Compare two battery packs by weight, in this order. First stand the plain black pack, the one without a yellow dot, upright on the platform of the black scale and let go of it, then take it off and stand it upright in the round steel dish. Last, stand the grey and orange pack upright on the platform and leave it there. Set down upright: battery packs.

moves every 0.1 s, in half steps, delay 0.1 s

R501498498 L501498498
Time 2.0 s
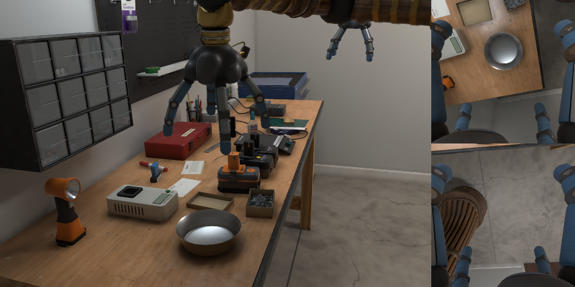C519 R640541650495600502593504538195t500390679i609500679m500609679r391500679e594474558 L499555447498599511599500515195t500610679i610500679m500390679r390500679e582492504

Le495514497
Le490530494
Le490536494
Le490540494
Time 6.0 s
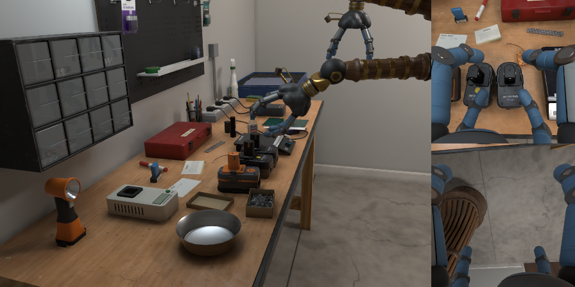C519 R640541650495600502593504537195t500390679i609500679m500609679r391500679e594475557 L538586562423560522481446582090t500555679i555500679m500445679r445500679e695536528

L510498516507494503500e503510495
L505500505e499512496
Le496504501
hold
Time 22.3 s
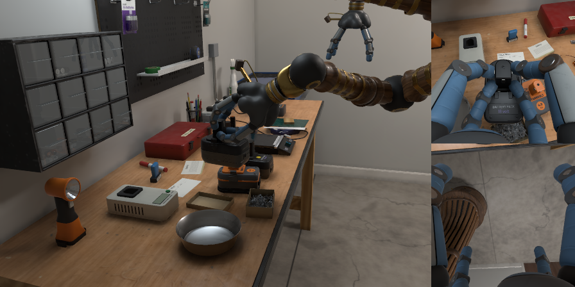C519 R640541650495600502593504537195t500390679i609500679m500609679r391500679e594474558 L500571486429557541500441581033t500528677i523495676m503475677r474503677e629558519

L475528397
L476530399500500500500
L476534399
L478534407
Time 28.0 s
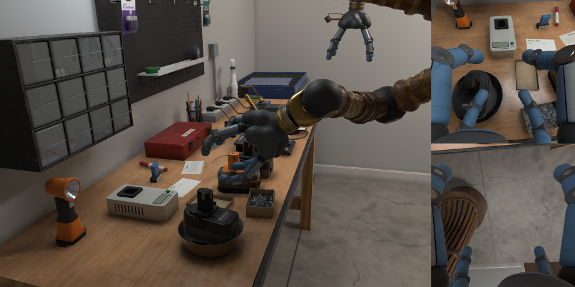C519 R640541650495600502593504537195t500390679i609500679m500609679r391500679e594474558 L503581467424558530488442581090t500555679i554499679m500445679r445500679e629562517

L529502596500486498500
L529504596500486498500
L531506595500486498500
L531508597500488498500
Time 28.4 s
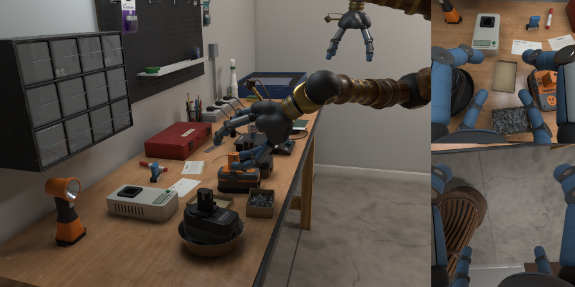C519 R640541650495600502593504537195t500390679i609500679m500609679r391500679e594474557 L510582491422559521478443579090t500555679i554499679m500445679r445500679e653554526

L531508595498488499500
L528510592498486499500
L525510580500488500500
L523508569500490500500
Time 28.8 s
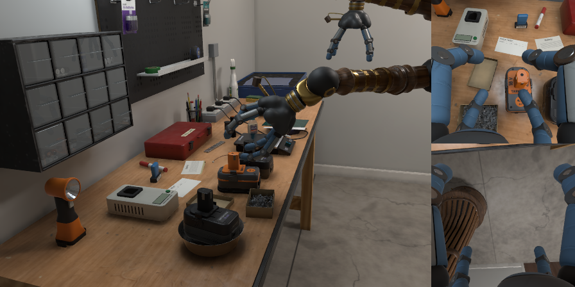C519 R640541650495600502593504537195t500390679i609500679m500609679r391500679e594474557 L515584509421559514471443577090t500555679i554499679m500445679r445500679e670544530

L518508549500492498500
L512506532
L505502513500498500500
hold
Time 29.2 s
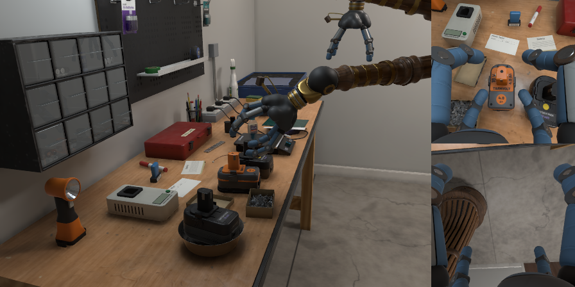C519 R640541650495600502593504537195t500390679i609500679m500609679r391500679e594474557 L517586517421560511468444576090t500555679i554499679m500445679r445500679e675538532

hold
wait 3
L501500496
hold
hold
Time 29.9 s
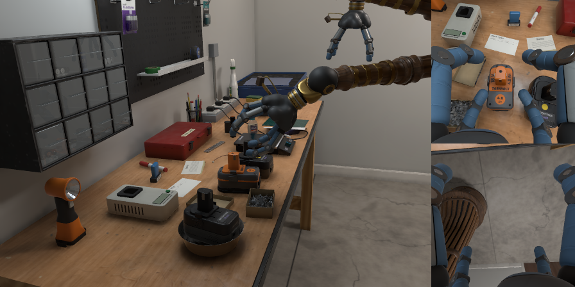C519 R640541650495600502593504537195t500390679i609500679m500609679r391500679e594474557 L517586517421560511468444576090t500555679i554499679m500445679r445500679e675538532

L501498496
hold
Lt500497500i497501500m500503500r503500500
L499506496t500495500i495501500m500506500r505500500
L494516493500502500500t500495500
L490526492500504500500t500495500i495500500m500506500r505500500
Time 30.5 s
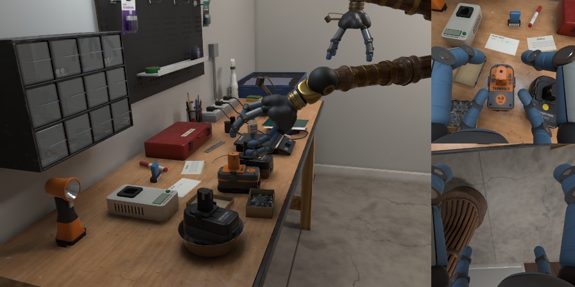C519 R640541650495600502593504537195t500390679i609500679m500609679r391500679e594474557 L517587517421560511468444576082t500551679i551500679m500449679r448500679e674540531

L488534493502506500500t500495500i495500500m500506500r505500500
L486538493t500495500i495500500m500506500r505500500
L485538497500502500500t500495500i495500500m500506500r505500500
L487530499500502500500t500495500i495500500m500506500r505500500
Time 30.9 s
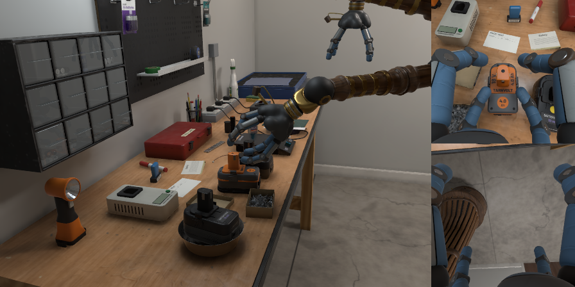C519 R640541650495600502593504537195t500390679i609500679m500609679r391500679e594474557 L514595516421560514470444577069t500545679i545500679m500456679r454500679e670547529

L489524498t500495500i495500500m500506500r505500500e486526491
L493518497t500495500i495500500m500506500r505500500
L498514499t500495500i495500500m500506500r505500500
L501510498t500495500i495500500m500506500r505500500
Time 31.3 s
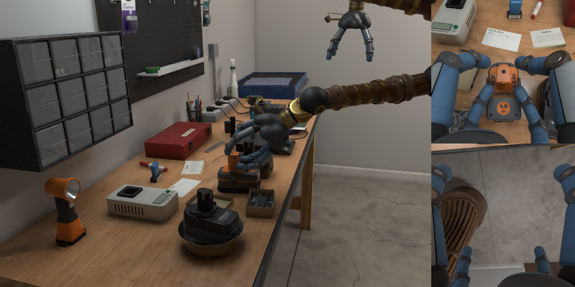C519 R640541650495600502593504537195t500390679i609500679m500609679r391500679e594474557 L511600516421560514470444577056t500538679i540500679m500463679r460500679e669551528

L501508498t500495500i495500500m500506500r505500500
L501506498t500495500i495500500m500506500r505500500
L501506498t500495500i495500500m500506500r505500500
L501504498t500495500i495500500m500506500r505500500
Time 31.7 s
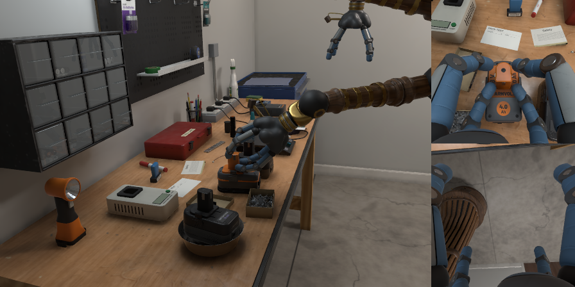C519 R640541650495600502593504537195t500390679i609500679m500609679r391500679e594474557 L511602516421560514471444577043t500532679i534500679m500470679r466500679e669552527

L501504498t500500499i495500500m500501499r505500500
Li495500500r505500500
L501502496t500498499i499500500m499502499r500499500
Lt500489496i489500494m499514494r511499495
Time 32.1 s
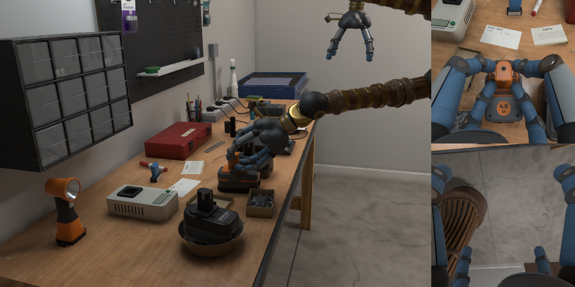C519 R640541650495600502593504537195t500390679i609500679m500609679r391500679e594475557 L511603516422560514471444577041t500532679i530500680m501471679r470501679e669552527

Lt500481492i477500487m499525488r522498488
Lt500476487i469501481m499532481r530498482
Li473504484m498530482
Lt500477488i477507487m496529483r526495485
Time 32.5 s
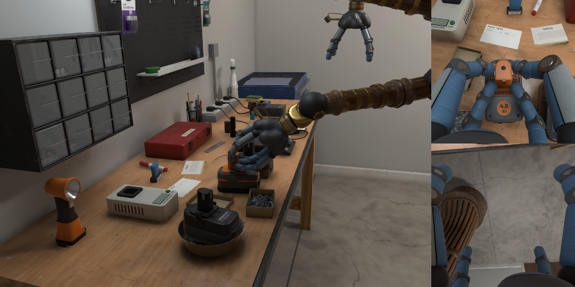C519 R640541650495600502593504537195t500390679i609500679m500609679r391500679e594475557 L511603516422561514470444577033t500529678i523495676m504477677r474504677e669552527

Li478509488m493526485r525494486
Li478510487m491525485
Li478512487r525493485
hold
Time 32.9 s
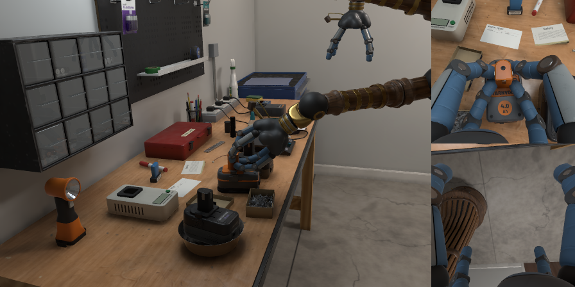C519 R640541650495600502593504537195t500390679i609500679m500609679r391500679e594474557 L511603516422561514470444577031t500528678i523495676m505478677r474504677e669552527

Li478513487m490525485r526492485
Li478514487m489525485r526491485
L503496497t500477487i479515487
hold
Li479517487m488525485r526490484
hold
Li479518488m487524485r527489484
L501492498
L501486498i480520488m486524486r527488484
L501474498
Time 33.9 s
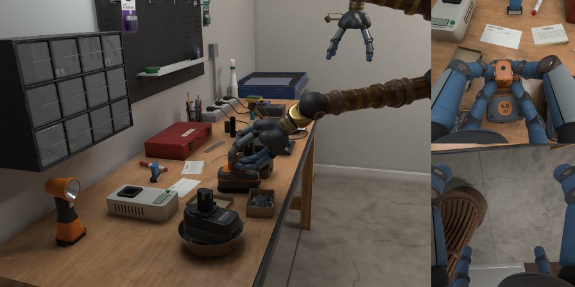C519 R640541650495600502593504537195t500390679i609500679m500609679r391500679e594474557 L511603516422561514470444577031t500528678i523495676m504478677r474504677e669552527

L504462499r528487483
L504444501
L507424504m485525485r528487482
L507408513500504500500
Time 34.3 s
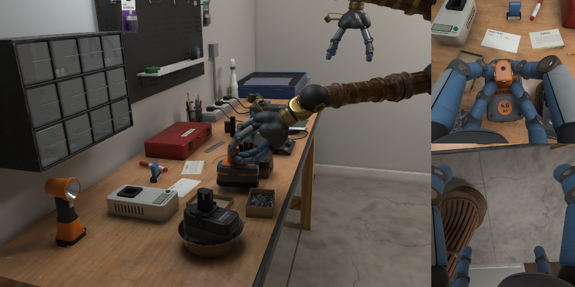C519 R640541650495600502593504537195t500390679i609500679m500609679r391500679e594474557 L511594517422560514471444577031t500528678i523495676m504477677r474503677e669544530

L510400526500508500500
L511402538500510498500t501477487m484525485r529486482
L515412554500512498500
L519428570500510500500t501477487m483525484r528485482e514474505
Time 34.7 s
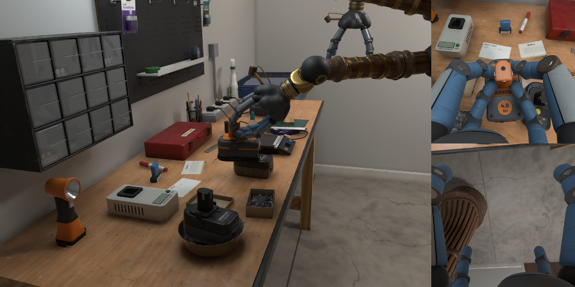C519 R640541650495600502593504537195t500390679i609500679m500609679r391500679e594474557 L513574524423561519475444579031t500528678i523495676m504477677r474503677e670530535

L524444585500510500500e516504496
L527462594500512498500e513522493
L528476600500512500500t501477487i481520489m482525484r528484483e510526491
L528492600500512500500
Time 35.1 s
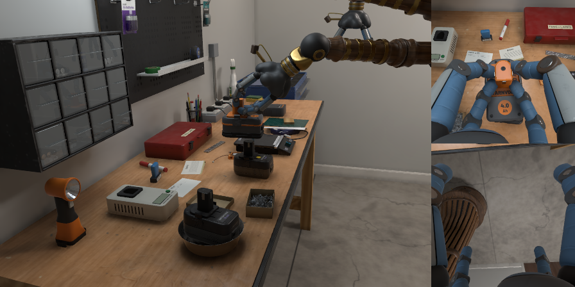C519 R640541650495600502593504537195t500390679i609500679m500609679r391500679e594474557 L518564544426562524481445582031t500528678i523495676m504477677r474503677e675533533

L526502601502512500500
L528510602502512500500t501477487m481526484r528483482
L528516600500512500500
L528522598500512500500
